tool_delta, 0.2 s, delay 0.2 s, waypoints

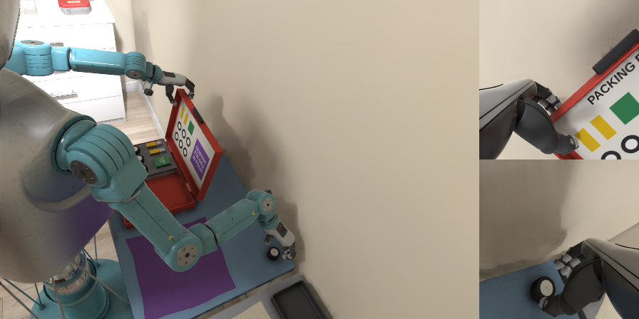R 278 929 493, 0 100 0, 86 -1 -51, 54, tips 15 12 124, 21 82 125, 4 81 125. L -105 721 970, 27 95 15, -84 31 -44, 50, tips 15 -14 125, 21 -79 125, 4 -80 125. Base. Camera 986, 12 72 68, 99 -16 0

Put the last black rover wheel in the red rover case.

R499499526500501499492t500505500i500495500m500495500 L500500500499500499499t500499499i500500500m500500500 B500500500
